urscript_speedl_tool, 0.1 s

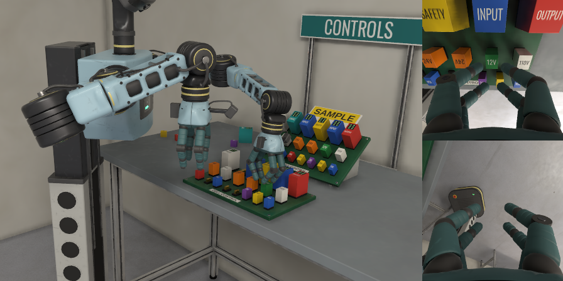R -29 319 927, 0 100 0, -16 0 -99, 36, tips 18 -26 131, 19 26 131, -19 26 131, -19 -26 131. L 164 464 1200, -10 99 -6, 69 2 -73, 26, tips 19 20 130, 19 -23 131, -19 -13 129, -19 15 129. Base. Camera 541, 1 28 96, 100 -2 0

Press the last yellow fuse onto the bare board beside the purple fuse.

speedl(in_tool([0.000, 0.000, 0.000, 0.00, 0.00, 0.00]), a=5) # right
rq_move(174) # right
set_thumb([0.000, 0.000, 0.000]) # right
set_index([0.000, 0.000, 0.000]) # right
set_middle([0.000, 0.000, 0.000]) # right
set_ring([0.000, 0.000, 0.000]) # right
speedl(in_tool([-0.002, 0.001, -0.052, -0.05, 0.29, -0.01]), a=5) # left
rq_move(189) # left
set_thumb([0.000, 0.012, 0.005]) # left
set_index([0.000, 0.000, 0.000]) # left
set_middle([0.000, 0.000, 0.000]) # left
set_ring([0.000, 0.000, 0.000]) # left
set_base([0.000, 0.000, 0.00])
